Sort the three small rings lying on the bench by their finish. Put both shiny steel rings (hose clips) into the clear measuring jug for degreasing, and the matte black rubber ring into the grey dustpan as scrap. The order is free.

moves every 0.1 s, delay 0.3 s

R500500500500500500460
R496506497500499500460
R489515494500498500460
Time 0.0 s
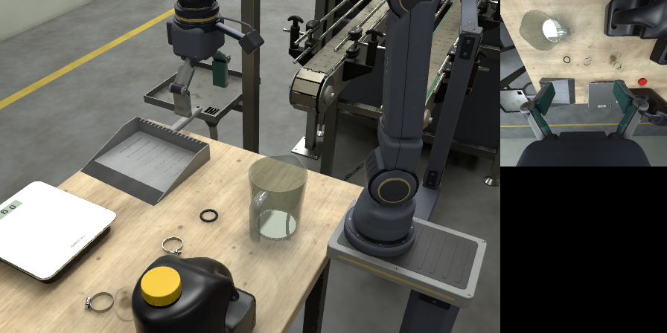C537 R484605428500600500452500412096e558559423

R482525490500497500500
R477533487500496500460
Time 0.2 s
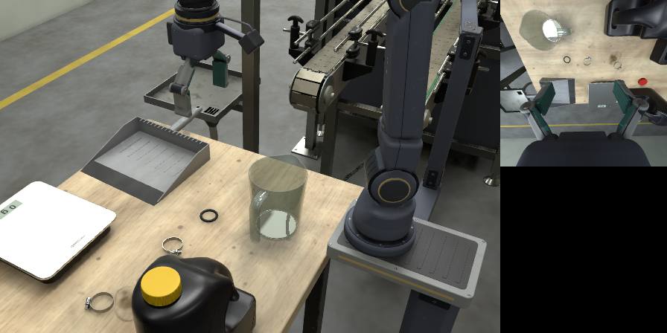C537 R484606428500600500452500412096e558559423

R475537485500495500500
R474539485500495501500
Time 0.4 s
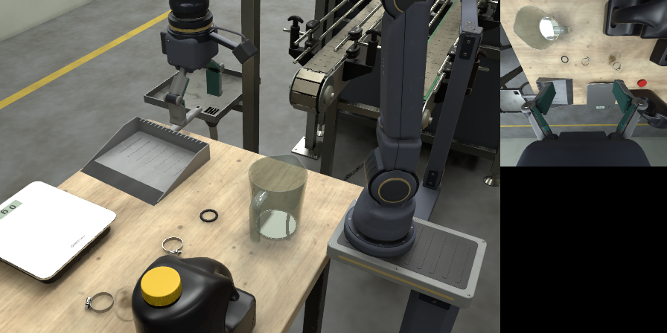C537 R480612426500600500454500411089e554559423

R473539485500495501500
R474539485500494501500
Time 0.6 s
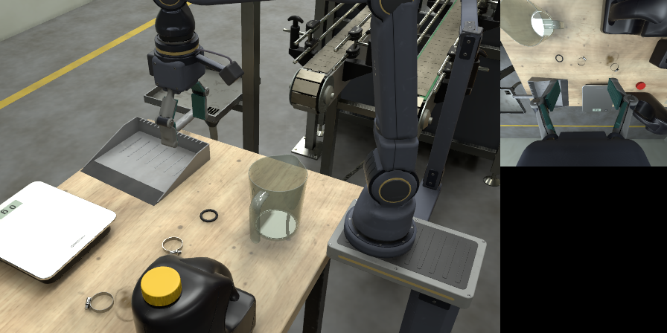C537 R474620422501600500457501410072e548560423

R474539485500494501500
R474540485499495501500
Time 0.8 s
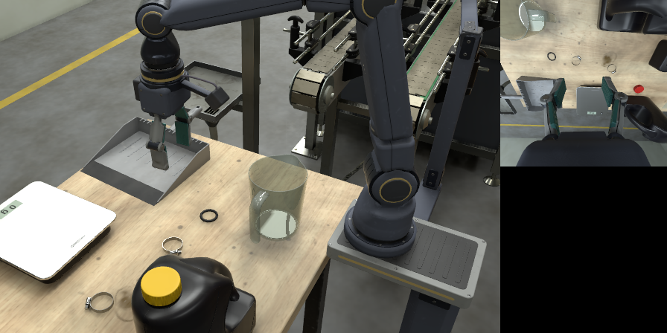C537 R468629419501600500461501408054e542562423

R474540485499495501500
R474539486500495501500
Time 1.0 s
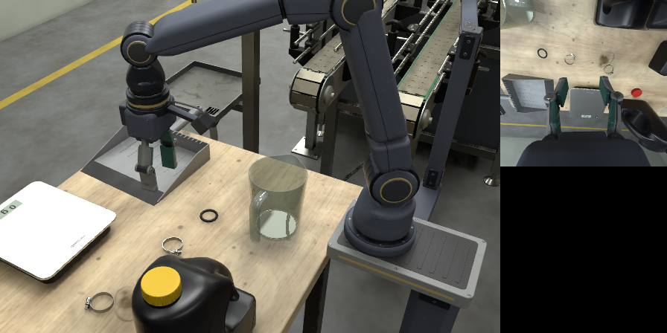C537 R462638416501600501465501406054e535564422

R474539485500495501500
R474540485500494501500
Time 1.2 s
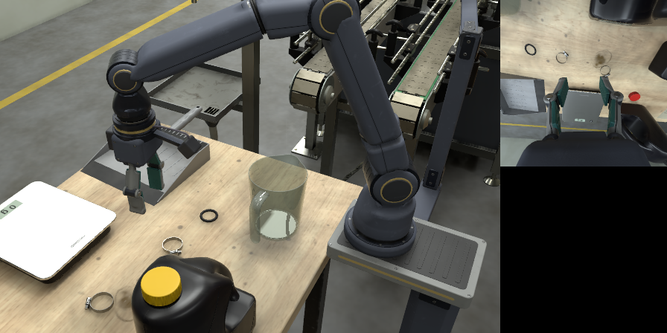C537 R457647412501600500469500405054e527567421

R474540486500494500500
R474540486500495500500
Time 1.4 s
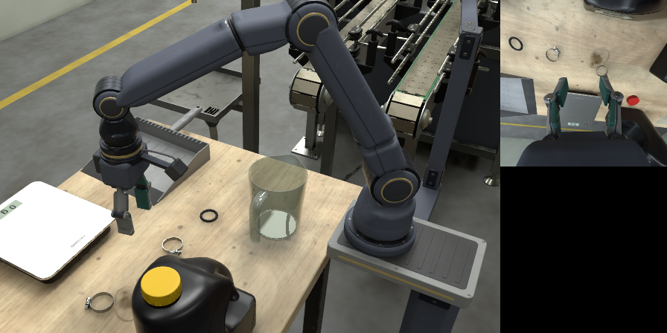C537 R451656409500600500472500404054e520572420

R476537487500495501500
R479533488500496501500
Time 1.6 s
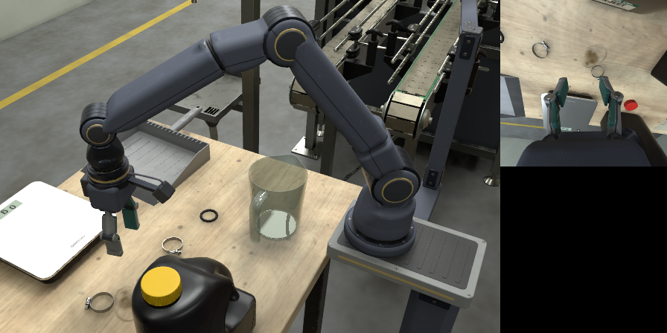C537 R445665406501600500477500403054e512578418

R482527490499497501500
R487520493500497501500
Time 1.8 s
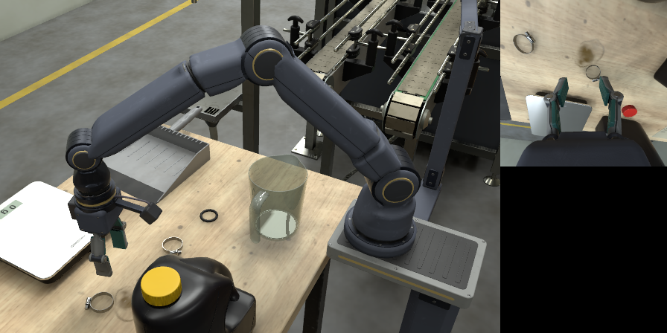C537 R440673403501600500481501402054e505584417

R492511496
R497504499
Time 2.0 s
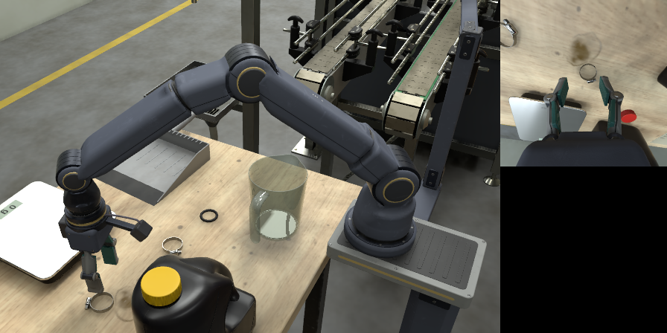C537 R436680400501600500483500401054e501590415

hold
hold
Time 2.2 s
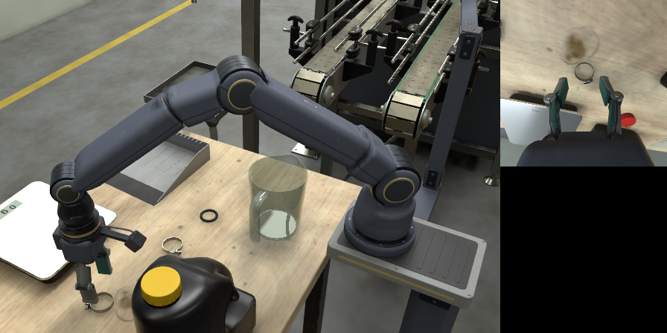C537 R434682399501600501485501401054e499592415

hold
hold
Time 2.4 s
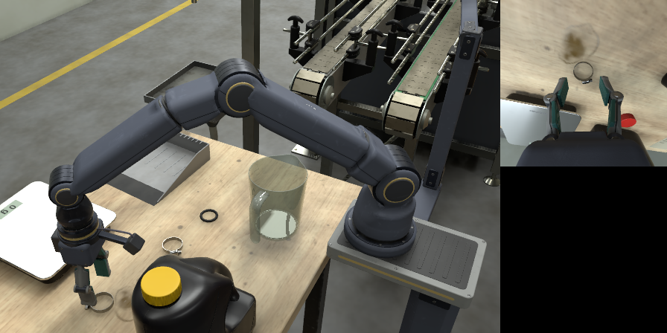C537 R434683399500600500485501401054e499592415

hold
R500512500
R501524500
R501525500
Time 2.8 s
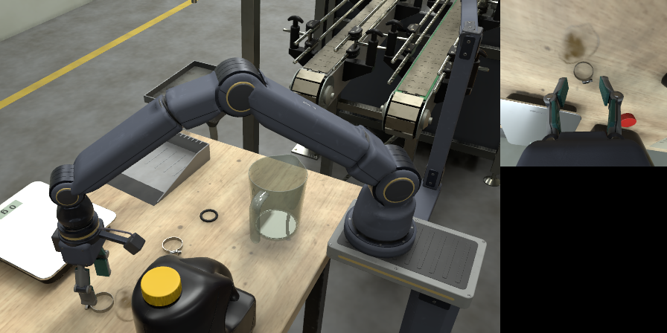C537 R434683399500600500485500401054e499592415

R500518499
R500509499
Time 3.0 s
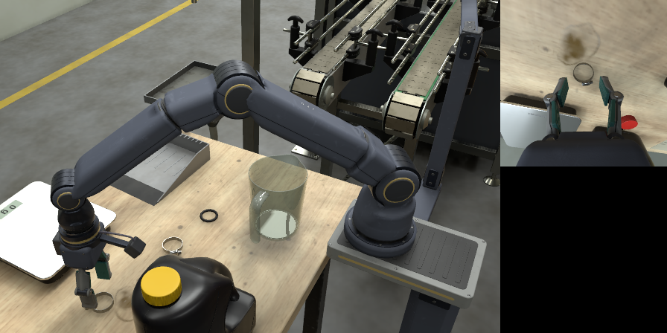C537 R434688399500600500485501401054e497594414

R501503500
hold
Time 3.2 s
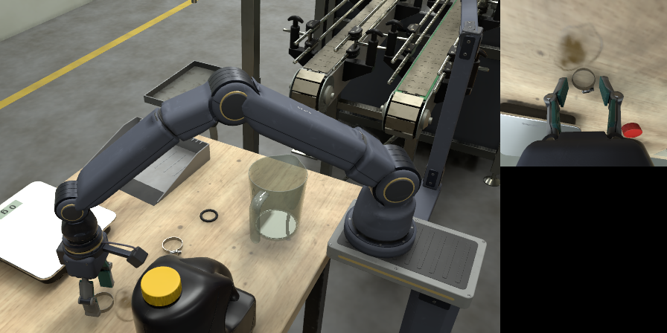C537 R434692399500600500485501401054e496597414

R500500500499500500480
hold
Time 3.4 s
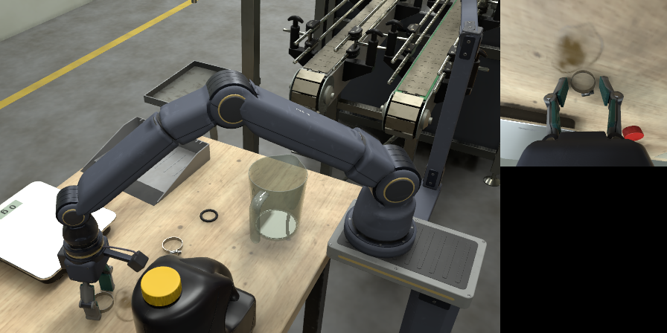C537 R434693399500600501485501401054e496597414

hold
hold
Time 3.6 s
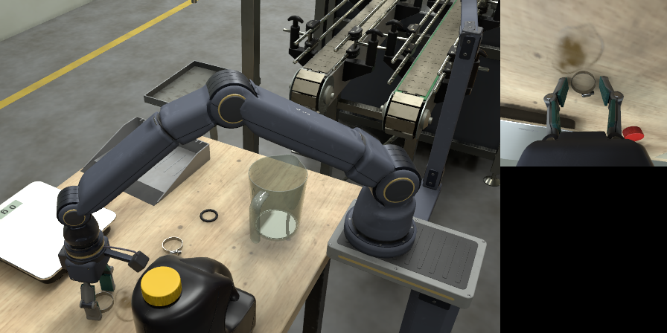C537 R434693399500600500485500401054e496597414

hold
hold
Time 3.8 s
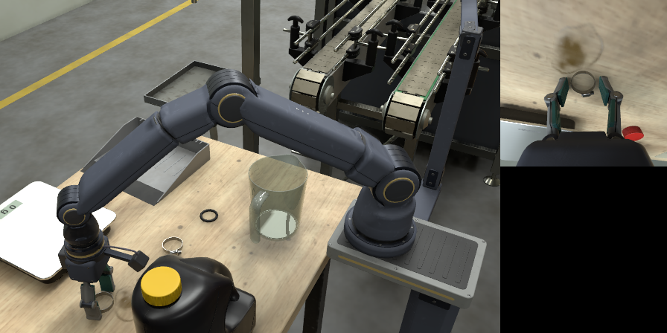C537 R434693399500600500485500401048e496597414

hold
hold
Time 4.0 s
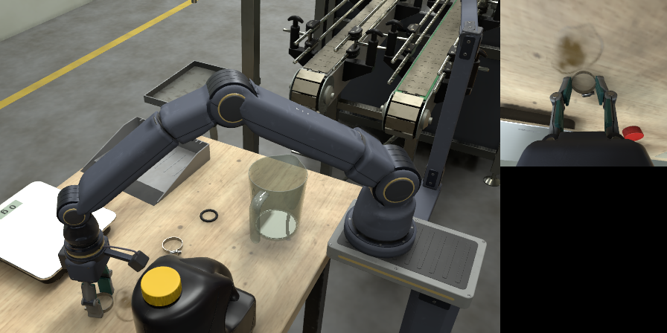C537 R434693399500600500485500401040e496597414

R500500500500500500490
hold
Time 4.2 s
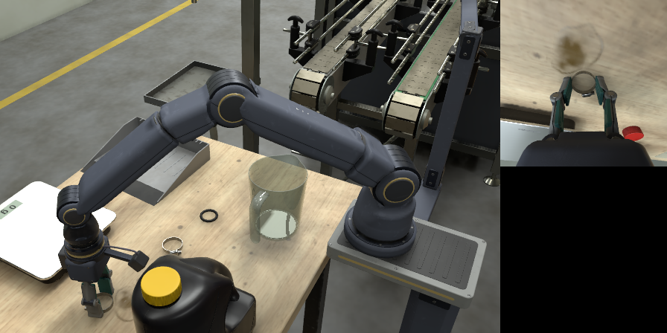C537 R434693399500600500485500401040e496597414

hold
hold
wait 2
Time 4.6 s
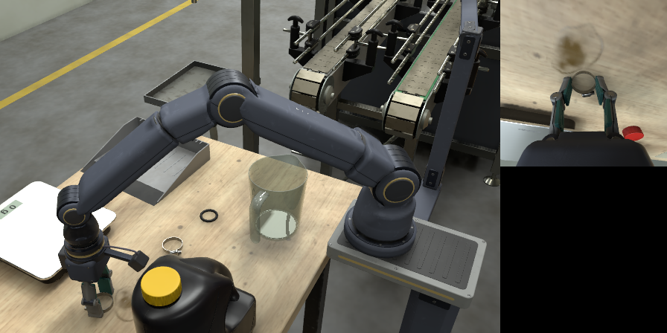C537 R434693399500600500485500401040e496597414

hold
R504488503500502500500
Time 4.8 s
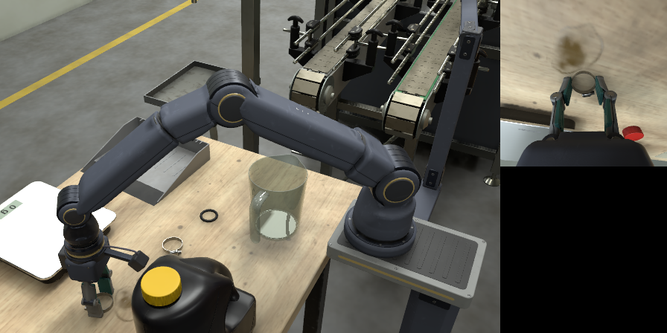C537 R434693399500600500485500401040e496597414

R509476506500504500500
R518470512500508500500
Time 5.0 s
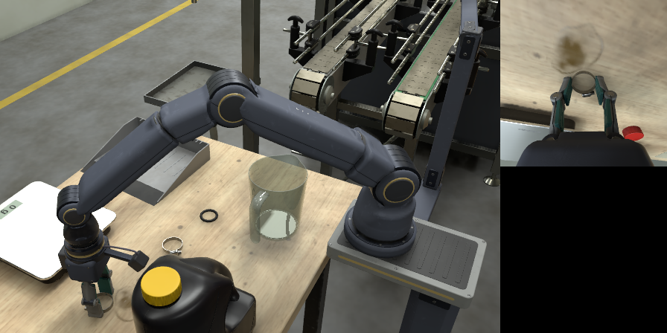C537 R434693399500600500485500401040e496597414

R528470518500512499500
R534471521500514499500
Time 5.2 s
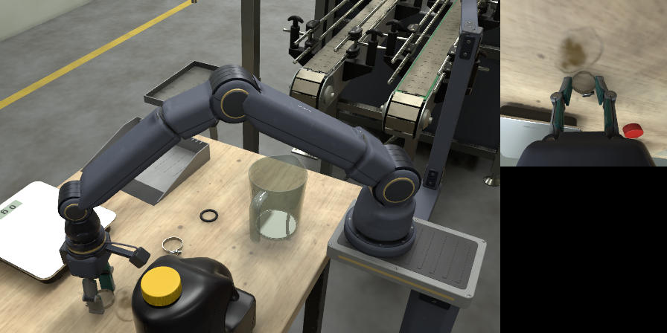C537 R436688400500600500482500402040e499592415

R536472522500514498500
R538474523500514498500
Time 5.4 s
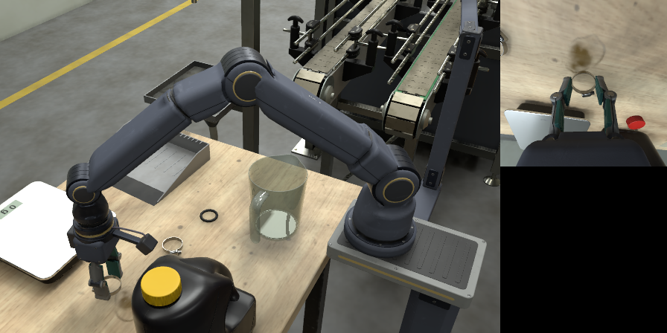C537 R442681404500600499473499404040e505585417

R539475524500515498500
R539476524500515498500
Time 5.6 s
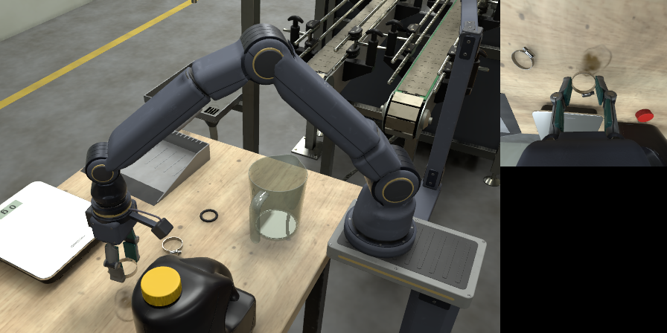C537 R450675409500600499462499407040e512577419

R540478525500515498500
R540479525500515498500
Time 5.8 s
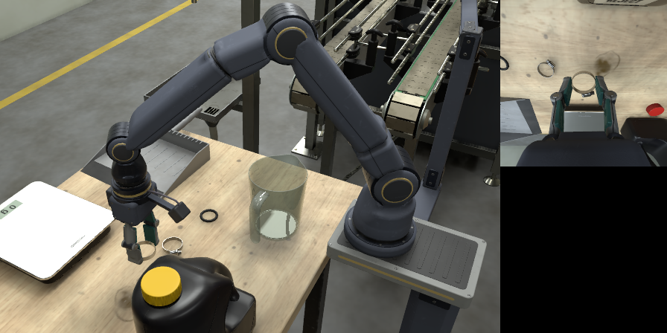C537 R459669414501600499452499412040e521571421

R540480525500514498500
R541481525500514498500
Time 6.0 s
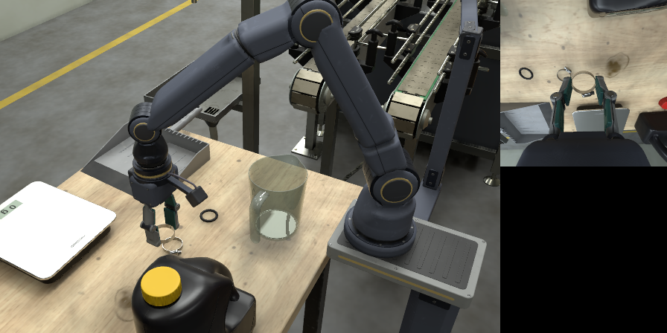C537 R468664420501600499442500418040e529566423

R541483526500515498500
R541484526500515498500
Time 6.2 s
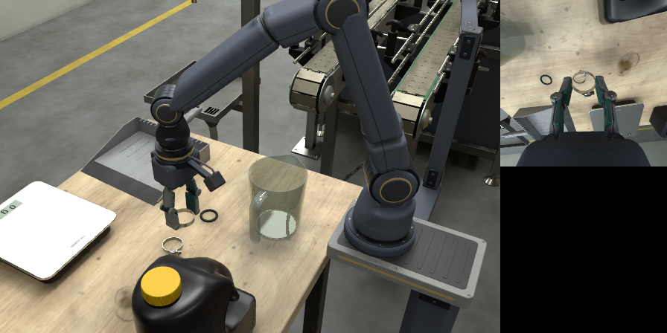C537 R477660426502600498434500425040e539563424

R542485526501514498500
R543488527501514498500
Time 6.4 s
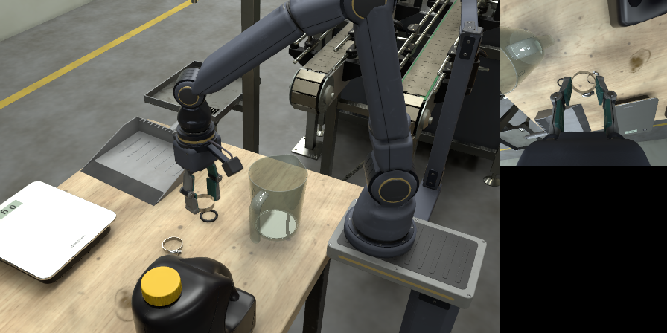C537 R486656431502600498426500433040e548560424

R542491527500515498500
R539496524500514498500
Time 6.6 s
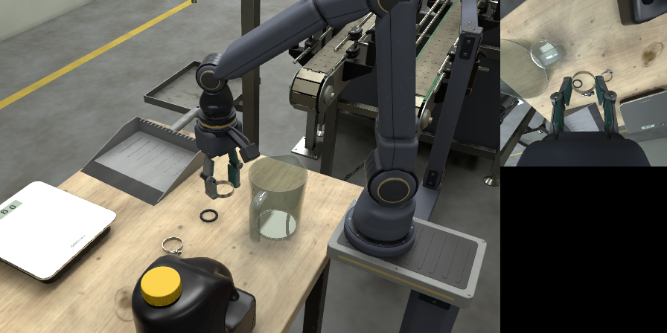C537 R495652437503600498419501442040e557559424

R535500521501511498500
R526504517501508499500
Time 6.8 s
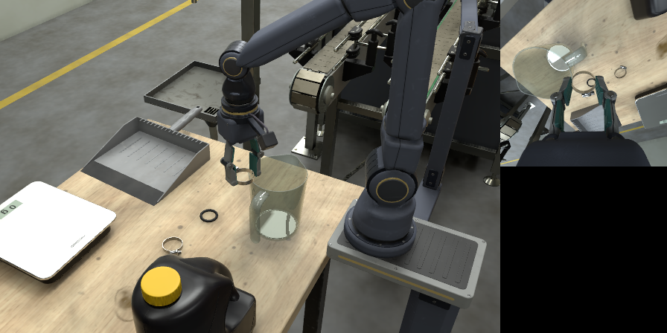C537 R504650443503600497413501451040e565559424

R517507512501505499500
R509505506
